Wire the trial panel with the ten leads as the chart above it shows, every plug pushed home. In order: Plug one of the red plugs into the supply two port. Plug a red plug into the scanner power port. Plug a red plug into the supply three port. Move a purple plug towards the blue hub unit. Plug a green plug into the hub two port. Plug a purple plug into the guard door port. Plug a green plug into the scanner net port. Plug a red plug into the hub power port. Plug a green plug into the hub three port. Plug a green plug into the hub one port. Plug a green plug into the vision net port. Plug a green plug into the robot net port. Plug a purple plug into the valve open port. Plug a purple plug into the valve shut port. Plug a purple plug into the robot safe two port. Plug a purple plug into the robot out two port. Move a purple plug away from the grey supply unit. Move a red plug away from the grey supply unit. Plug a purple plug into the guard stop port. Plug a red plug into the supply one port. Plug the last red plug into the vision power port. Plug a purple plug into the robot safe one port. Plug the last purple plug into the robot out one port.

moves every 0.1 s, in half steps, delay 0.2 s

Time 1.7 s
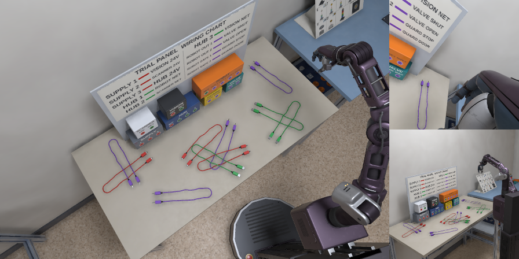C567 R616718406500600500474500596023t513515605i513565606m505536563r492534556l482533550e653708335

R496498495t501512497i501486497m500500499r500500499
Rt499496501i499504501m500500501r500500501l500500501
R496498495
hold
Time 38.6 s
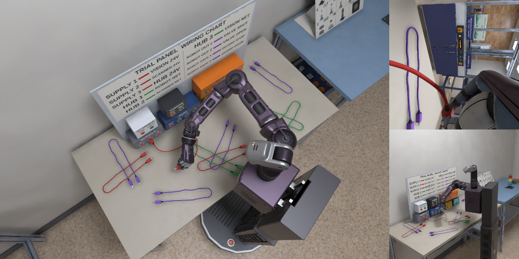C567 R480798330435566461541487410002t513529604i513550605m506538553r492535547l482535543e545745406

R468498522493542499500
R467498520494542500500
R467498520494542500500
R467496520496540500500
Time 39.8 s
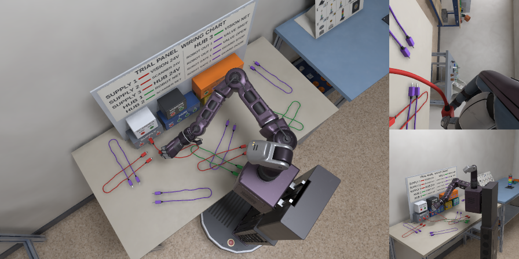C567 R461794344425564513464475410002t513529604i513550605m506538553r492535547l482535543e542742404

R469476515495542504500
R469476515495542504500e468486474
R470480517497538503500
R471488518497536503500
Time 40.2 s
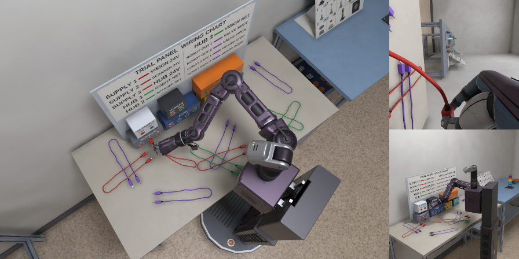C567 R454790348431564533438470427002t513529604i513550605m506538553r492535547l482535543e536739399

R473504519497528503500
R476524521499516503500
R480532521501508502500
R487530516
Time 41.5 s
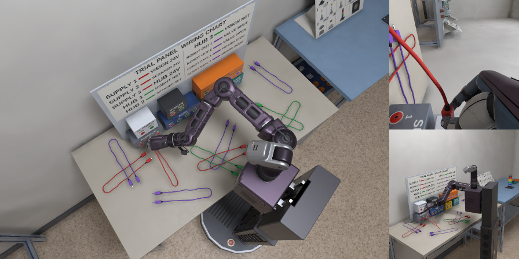C567 R446794356439563547423467445002t513529604i513550605m506538553r492535547l482535543e531745396

R481498523497496499500e506488504
R484498519499496498500e503490501
R488498513e503498503
R493498509504498498500e503498503
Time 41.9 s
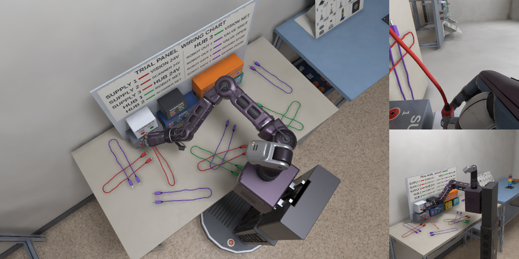C567 R443794360438565544425467443002t513529604i513550605m506538553r492535547l482535543e532744397

R494498507504498498500
Rt500511496i502487495r500501500
R497500503
hold
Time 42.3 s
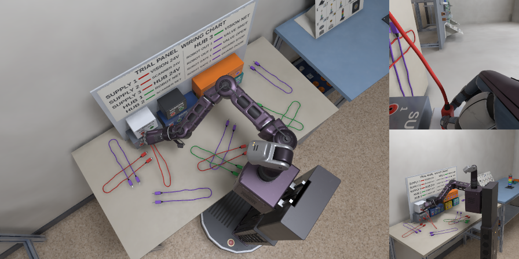C567 R441794362438565544426469441002t514529604i513550605m506538553r492535547l482535543e532743397

R499500503500500500500
hold
hold
R494500507505496496500t500519494i503482493
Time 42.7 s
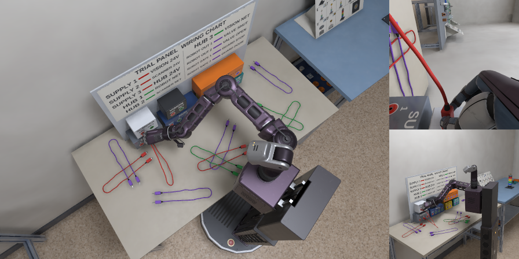C567 R441794362438565544426469441003t514528604i513550605m506538553r492536547l482535543e532743397

R490500513509492494500t501524490i505477489
R486500519510490494500t501524490i505476489
R485502521510492494500i505476488
R486502519507496495500t499523490
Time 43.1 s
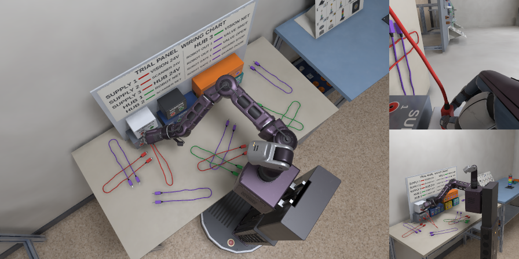C567 R441794363438565543427473437002t515529604i513549605m506538553r492536547l482535543e532741397

hold
Rt497523490
hold
hold
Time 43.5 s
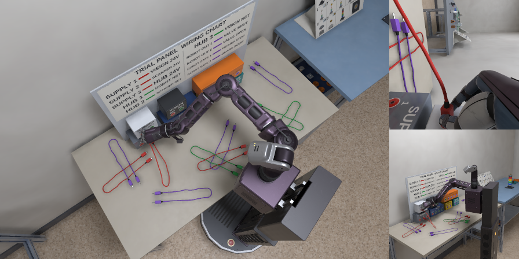C567 R440794364438566543429477434001t516529604i513549605m506538553r492536547l482535543e532739396

R492502512
hold
hold
R495502509t497516494i503484493
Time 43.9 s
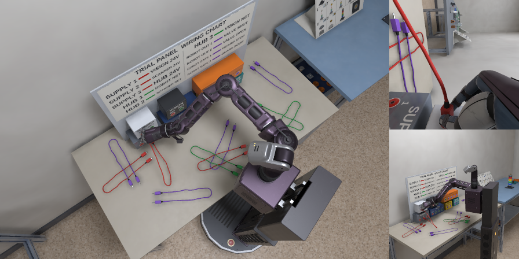C567 R440794364438566543429477434001t516529604i513549605m506538553r492536547l482535543e532739396

R497502503t499504499i501496499
R498502501t500498500i500501500
R502502499t500496500i499503500
R503498497t499493500i499506500m500500501r500500501l500500501
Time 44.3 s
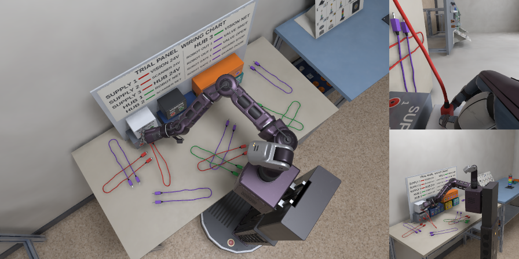C567 R440794364438566544429477434003t516529604i513551605m506538553r492536547l482535543e532739396

R507492495t498491500i500509500m500498503r500500503l500499502
R511482491t498494500i500507500m500499503r500499503l501498503
R519474488t498497500i500503500m500499506r500498505l500499504
R526466483t498499500r500499504l500499503
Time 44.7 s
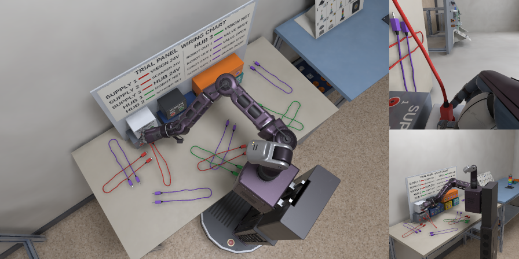C567 R441792364438565544428477434016t515520604i513560605m506536555r492535550l482534545e532738396

R528462480i500499500m499500505r500499504e513460501
R527468481r500500502l500500501e510464498
R520476485r500500502l500500501
R511488491l500500501
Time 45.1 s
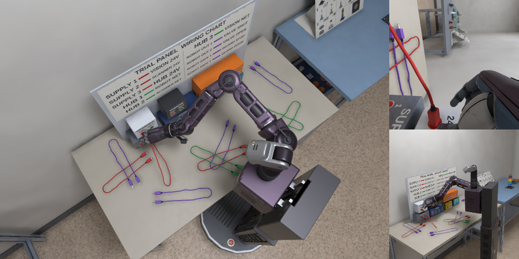C567 R446786361438565544429477434016t513519604i513560605m505536561r492534554l482533548e535731397

Rl501500502
hold
Rl500500501
hold
B499502497
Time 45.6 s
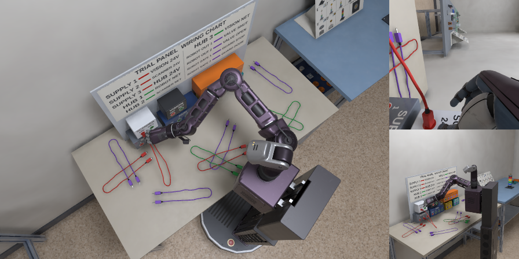C567 R448784360438565544428477434017t513519604i513560605m505536562r492534556l482533550e535730397

B497506490
B495513478
B493521466
Rm500500501 B491529455
R498500494 B488535445
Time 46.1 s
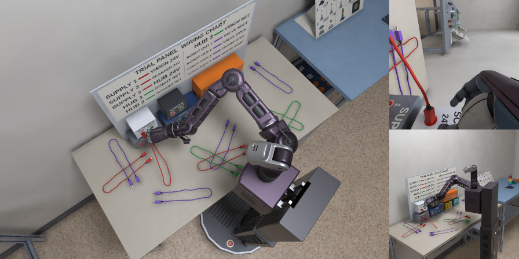C567 R449785361440565546427477436017t513519604i513560605m505536562r492534556l482533550e538730395

B487540436
B486544429
B485547423
B484549420
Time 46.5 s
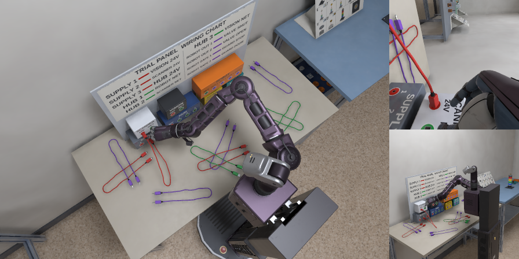C567 R455784366449565556416477450016t513519604i513560605m505536562r492534556l482533550e550730382

B484551418
B484552417
B485549421
B485547424
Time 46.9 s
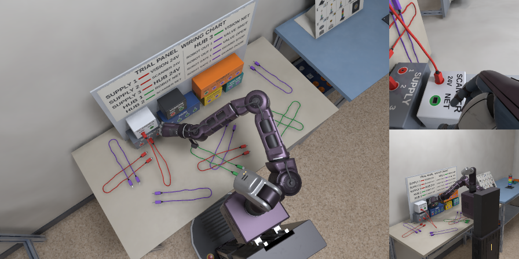C567 R466784371463565566407477471016t513519604i513560605m505536562r492534556l482533550e562730364

B486543431
B487539436
B489533447
B490527455
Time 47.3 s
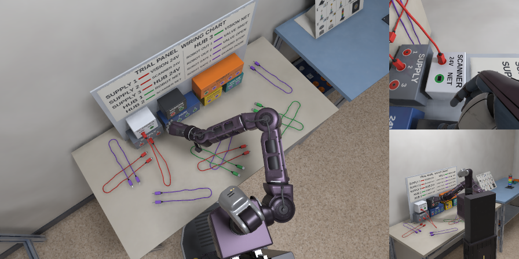C567 R475785373476565572403477489016t513519604i513560605m505536562r492534556l482533550e567730351

B493520467
B495513478
hold
hold
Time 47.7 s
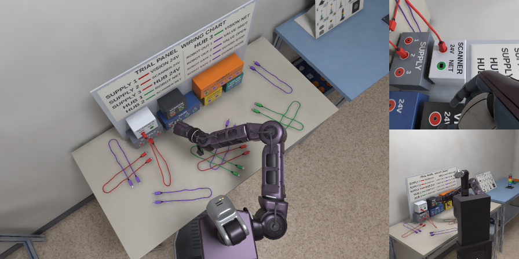C567 R481784373486565574403477502016t513519604i513560605m505536562r492534556l482533550e570730339

hold
hold
hold
hold
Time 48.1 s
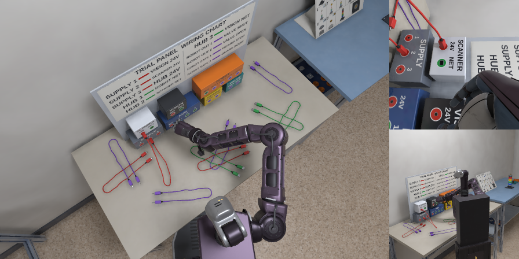C567 R482785374487565575403477504016t513519604i513560605m505536562r492534556l482533550e570730337

hold
hold
R509504496496504502500
R524510495493510503500
R548518491484520504500
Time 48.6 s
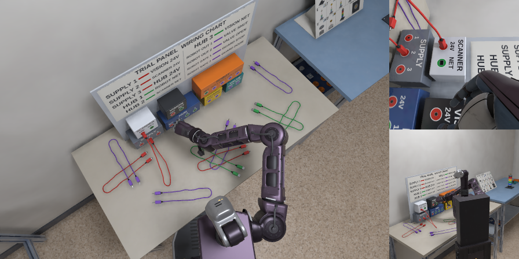C567 R482785374487565575403477504016t513519604i513560605m505536562r492534556l482533550e570730337

R565524489479526506500
R576530486475532508500e551508492
R581532486475532508500
R581532486474534506500
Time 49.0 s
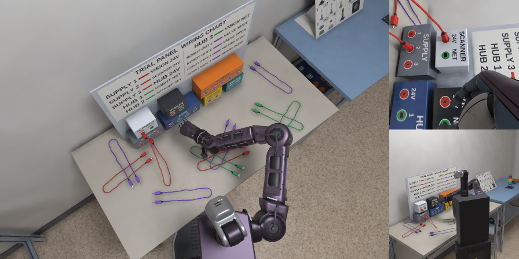C567 R491788372494572569405475517016t513519604i513560605m505536562r492534556l482533550e576731337

R581532486473534509500
R581532486473534509500e555512482
R583532488474534511500
R583532488476534510500
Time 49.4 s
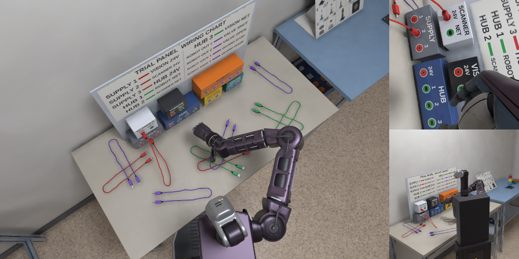C567 R509795370504584554414475545016t513519604i513560605m505536562r492534556l482533550e590735334

R583532488476534510500
R582532488474532511500e556514468
R582532488474532511500e559508465
R583532488474534511500
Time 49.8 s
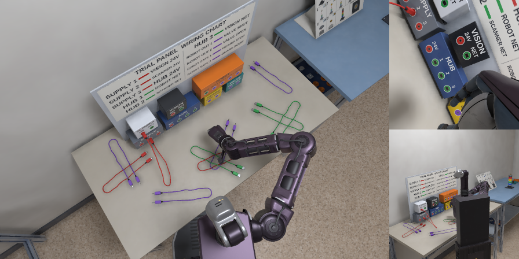C567 R526802367508592538429479567016t513519604i513560605m505536562r492534556l482533550e602739328

R585534487477534512500
R583534488477534512500
R584532489477532512500
R582532490477532512500
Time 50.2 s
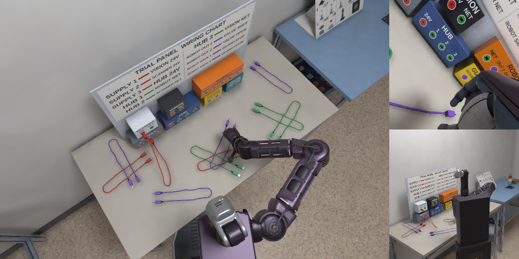C567 R541808365507597522445486582016t513519604i513560605m505536562r492534556l482533550e611741323

R576530491479530513500e548524448
R559524491482524509500
R543516493488518507500
hold
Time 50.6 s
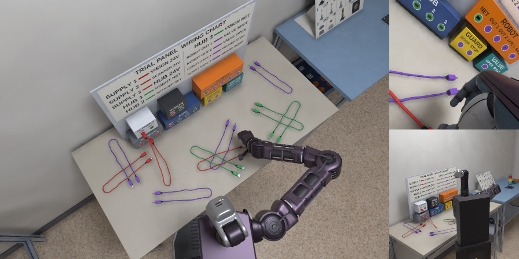C567 R557815363502600505465496593016t513519604i513560605m505536562r492534556l482533550e621745313

R506502498
hold
hold
R496510500
R491520499
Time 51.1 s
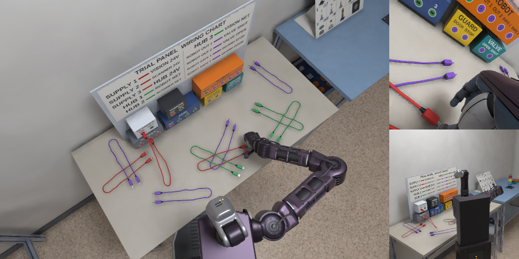C567 R563817362499600500472500596016t513519604i513560605m505536562r492534556l482533550e625746309

R485534500
R483542500
R486542502
R491534499
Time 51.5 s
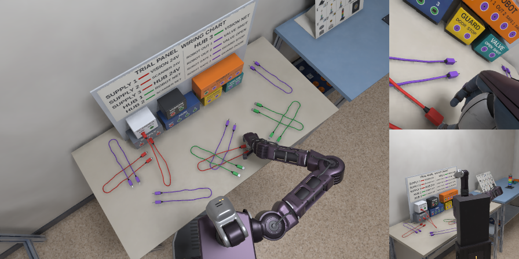C567 R561821362499600500472500596016t513519604i513560605m505536562r492534556l482533550e623748311

R496522500
R497514499
hold
hold
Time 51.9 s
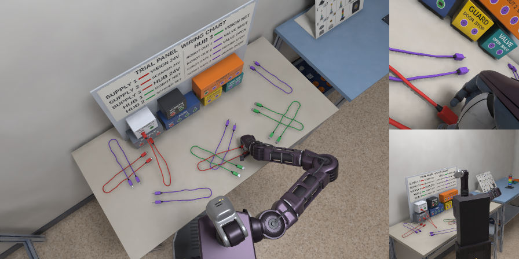C567 R560828362499600500472500596016t513519604i513560605m505536562r492534556l482533550e621752314

hold
R499500498499500498500t500505500i500495500
hold
Rt500505500i500495500
Rt500504500i500495500
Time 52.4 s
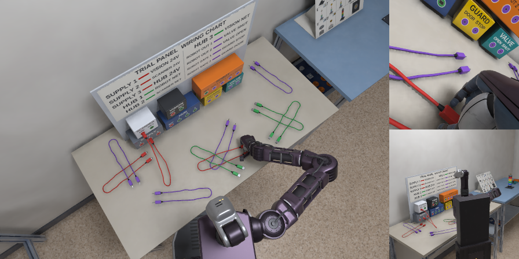C567 R560829362499600500472500596015t513520604i513559605m505536562r492534556l482533550e621753314

Rt500504500i500495500
Rt500504500i501494500
Rt500504500i501494500
Rt500501499i500498499
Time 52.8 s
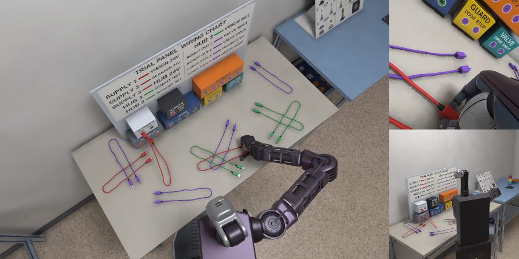C567 R560829362499600499472500596005t513526604i513552606m505536562r492534556l482533550e621753314

Rt500506498i500494497m500500499r500500499l500500499
Rt501510497i502490496m500500497r500500497l501500498
Rt501512496i502489496
Rt501512496m500500497r500500497l501500498
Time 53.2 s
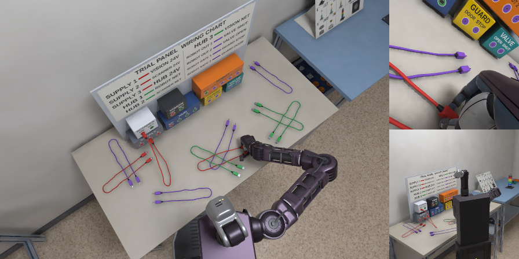C567 R560829362499600499472500596003t513527604i513550605m505536562r492534555l482533549e621753314

Rm500500497l500500498
Rr500500498l500500498
Rm500500497r500500498l500500498
hold
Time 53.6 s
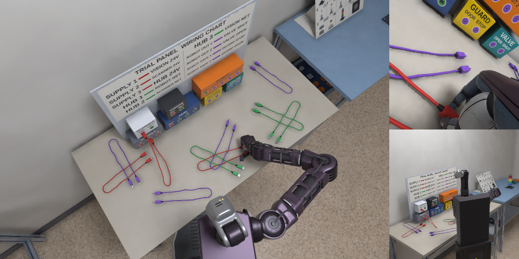C567 R560829362499600499472500596002t513528604i514549605m505536558r492534552l482533547e621753314

Rm500500497r500500498l500501498
R497498499502498499500t501510497i501490497r500500498
R496498500503494497500t501508498i501492498m500500498
R494498500505488491500t501507498m500501498r499501499l500501499
R493500503507480484500i501493497m500501499
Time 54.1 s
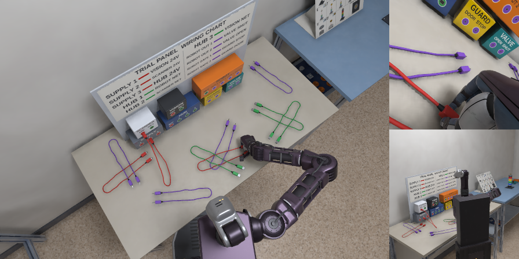C567 R560829362500600500471500596003t513528604i513550605m505537554r492534549l482534544e621753314

R491500504509476479500t501506499i501493498
R489500505510472477500i501494498m500500501r500501500
R488500503510470477500
R490500502511470478500t500506498m500500501l500500501e489500511
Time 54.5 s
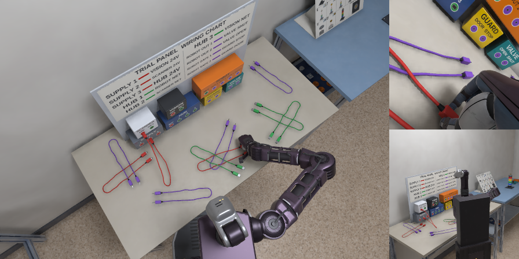C567 R559829363510599505459499591004t513527604i513550605m505538553r491534548l482535543e619752316

R490500502513472479500m500500501e494502507
R491500504515472479500i501495498r500500501e494504507
R491498504516470481500m500500501
R490502502516470481500e498512501
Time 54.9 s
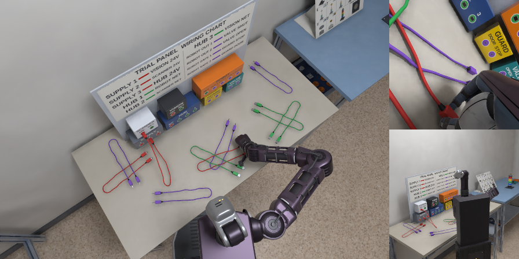C567 R557829364522596517442499581004t513527604i513550605m505537554r492535548l482535544e617752318

R492500501517472482500t500505499e504518494
R492502501518472482500
R492502501519470484500
R492502501520470485500
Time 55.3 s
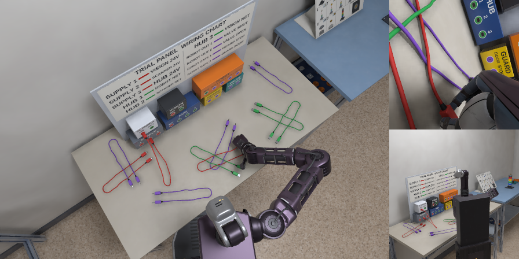C567 R556829366530589534425500566003t513527604i513550605m505537555r492535549l482535544e616755318

R494500500520472485500
R494500500521472487500
R494502500521470489500
R494502502523470488500
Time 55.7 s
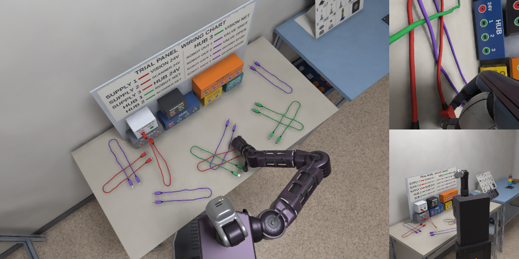C567 R555829367530580552413500550003t513527604i513550605m505537555r492535549l482535544e617756318

R494502502521472489500
R496502502518476491500
R496502502515482494500e513516484
hold
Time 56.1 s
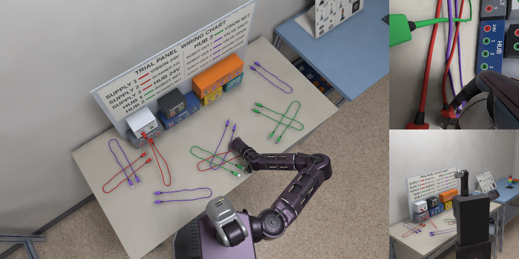C567 R554829368524570568406500533004t513527604i513550605m505537555r492535549l482535544e619759316

R499500498504496498500
hold
hold
hold
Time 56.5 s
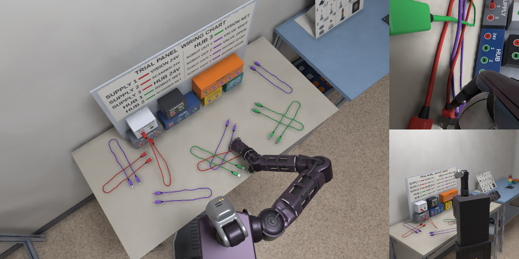C567 R554829368521567571404500528004t513527604i513550605m505537555r492535549l482535544e620761314

hold
hold
hold
hold
hold
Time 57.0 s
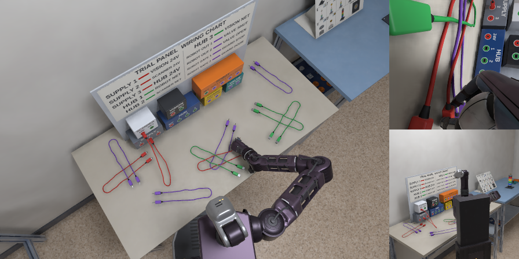C567 R554829368521567571404500528003t513528604i513550605m505537555r492535549l482535544e620761314

hold
hold
hold
R497498499
R497492499t500509497i501491498
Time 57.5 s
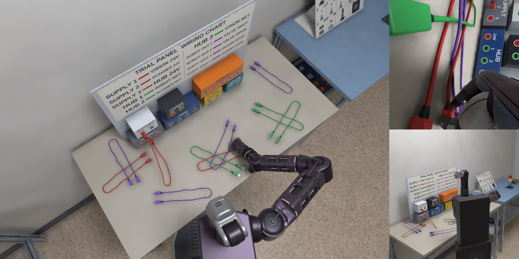C567 R554829368521567571404500528003t513528604i513550605m505537555r492535549l482535544e620761314

R498484501t500511496i501489497m500500499r500501499
R496470502l500500499
R491458504500498500500i502488496m500500498r500501498
R474454517500492500500t501510497
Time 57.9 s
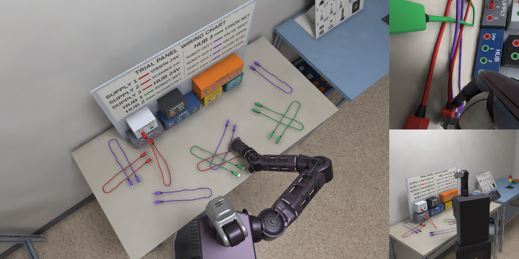C567 R554828368521567571404500528002t513529604i513550605m505537555r492535549l482535544e620760314

R457460533500484500500
R437474552500476500500
R421486560500472500500
R408494559500468500500
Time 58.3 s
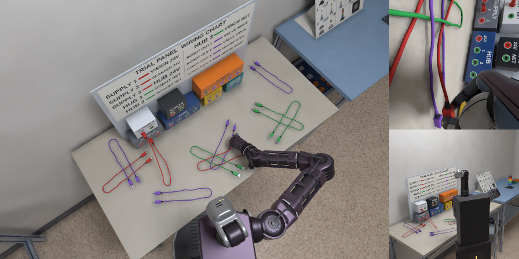C567 R549820371517567572403500523001t513529604i513549605m505537553r492536547l481535543e618755316

R402496551500468500500
R399496543500468500500
R396496536500468500500
R396498525500468500500
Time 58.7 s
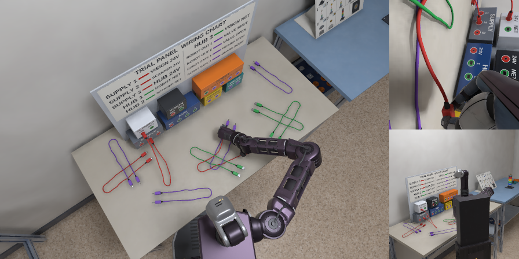C567 R532818382503567574400500503001t513529604i513548605m505537553r492536547l481535543e606752327

R393498513500468500500
R396500493500468500500
R396498473500468500500
R398498457500468500500
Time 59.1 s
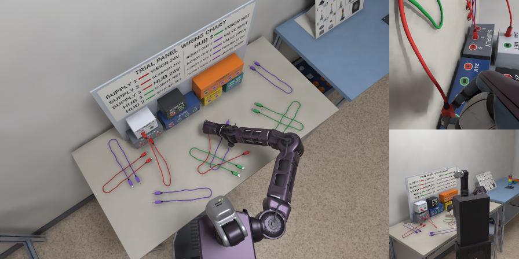C567 R512818388487567573402501482001t513529604i513548605m505537553r492536547l481535543e589751336

R399496448500468500500
R401492443500466500500
R404488440500466500500
R407482436500468500500
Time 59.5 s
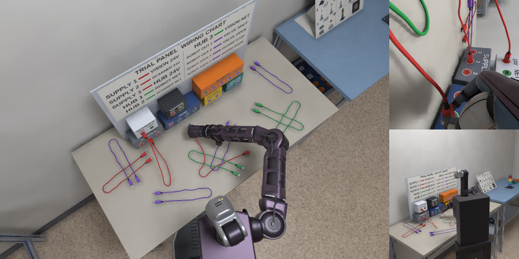C567 R489818380470568567409501458001t513529604i513548605m505537553r492536547l481535543e572750340

R408480434500468500500
R418486443499472498500
R429500458499476498500
R448518483500484500500
